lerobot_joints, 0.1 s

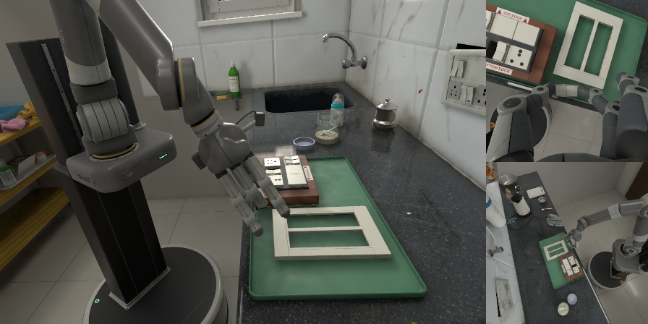R joints 19 10 12 123 23 38 0, 570 22 97, 34 29 -90, 72 -69 6, 40, tips 0 -33 175, 30 97 176, 0 30 177, -30 105 172. Torso joints 685. Base. Camera 864 -397 444, -54 70 -46, 82 57 -9
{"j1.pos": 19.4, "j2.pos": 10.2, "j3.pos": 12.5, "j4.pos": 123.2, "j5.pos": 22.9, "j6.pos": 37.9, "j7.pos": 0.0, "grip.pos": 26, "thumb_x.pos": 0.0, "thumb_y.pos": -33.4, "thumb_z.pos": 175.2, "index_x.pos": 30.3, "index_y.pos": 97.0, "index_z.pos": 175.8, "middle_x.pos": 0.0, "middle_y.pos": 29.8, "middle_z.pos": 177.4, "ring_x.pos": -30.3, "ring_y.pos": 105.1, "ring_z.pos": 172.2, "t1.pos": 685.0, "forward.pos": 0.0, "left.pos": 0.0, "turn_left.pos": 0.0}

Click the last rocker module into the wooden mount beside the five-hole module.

{"j1.pos": 19.7, "j2.pos": 10.5, "j3.pos": 14.2, "j4.pos": 121.7, "j5.pos": 20.5, "j6.pos": 43.2, "j7.pos": -7.6, "grip.pos": 17, "thumb_x.pos": 0.0, "thumb_y.pos": -17.2, "thumb_z.pos": 170.7, "index_x.pos": 30.3, "index_y.pos": 96.5, "index_z.pos": 176.0, "middle_x.pos": 0.0, "middle_y.pos": 4.6, "middle_z.pos": 168.8, "ring_x.pos": -30.3, "ring_y.pos": 108.2, "ring_z.pos": 169.4, "t1.pos": 685.0, "forward.pos": 0.0, "left.pos": 0.0, "turn_left.pos": 0.0}
